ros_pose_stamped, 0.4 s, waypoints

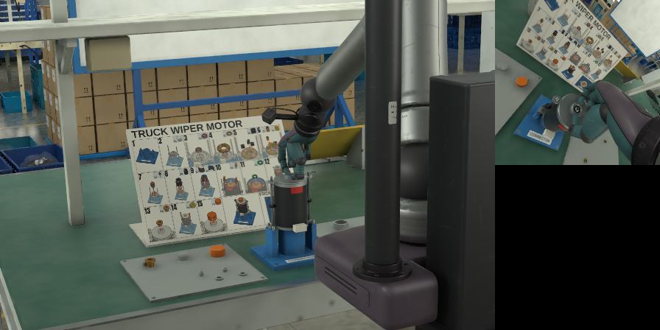R 562 12 178, 0 -1 -100, 100 -3 0, 13, tips 17 28 106, 18 66 108, 6 45 62, -10 43 56, -22 42 51. Base. Camera -1074 771 662, 90 -36 -24, -38 -93 -3
pose: {position: {x: 0.5623, y: 0.0120, z: 0.1778}, orientation: {x: 0.716, y: 0.698, z: -0.001, w: 0.004}}
gripper: {position: 0.0128}
thumb: {thumb_x: 0.0175, thumb_y: 0.0275, thumb_z: 0.1065}
index: {index_x: 0.0178, index_y: 0.0659, index_z: 0.1082}
middle: {middle_x: 0.0064, middle_y: 0.0447, middle_z: 0.0623}
ring: {ring_x: -0.0103, ring_y: 0.0425, ring_z: 0.0563}
little: {little_x: -0.0220, little_y: 0.0422, little_z: 0.0512}
base: {forward: 0.0000, left: 0.0000, turn_left: 0.000}

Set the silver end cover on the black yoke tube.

gripper: {position: 0.0241}
thumb: {thumb_x: 0.0164, thumb_y: 0.0201, thumb_z: 0.1070}
index: {index_x: 0.0174, index_y: 0.0733, index_z: 0.1078}
middle: {middle_x: 0.0064, middle_y: 0.0432, middle_z: 0.0684}
ring: {ring_x: -0.0102, ring_y: 0.0400, ring_z: 0.0608}
little: {little_x: -0.0215, little_y: 0.0412, little_z: 0.0552}
base: {forward: 0.0001, left: -0.0002, turn_left: 0.000}
